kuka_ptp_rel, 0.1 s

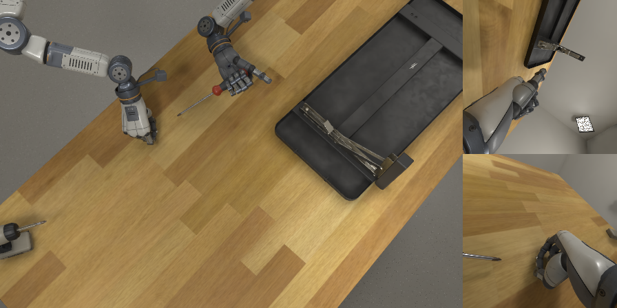R joints 69 11 -105 87 -152 62 -74, 462 76 6, -1 21 -98, 100 -3 -1, 0, tips 18 38 106, 19 52 108, 7 45 64, -10 42 57, -22 41 52. L joints 13 69 -73 117 124 85 100, 400 339 146, 85 11 52, -40 -52 76, 0, tips 66 -95 80, 22 -36 65, 5 -33 66, -12 -32 66, -28 -38 70. Torso joints 690. Camera 956 315 1205, -33 -2 -94, 4 100 -3

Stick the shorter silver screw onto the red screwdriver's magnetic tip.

R: PTP_REL {A1 -0.18, A2 1.61, A3 -0.21, A4 0.93, A5 -0.85, A6 -3.91, A7 -1.12}
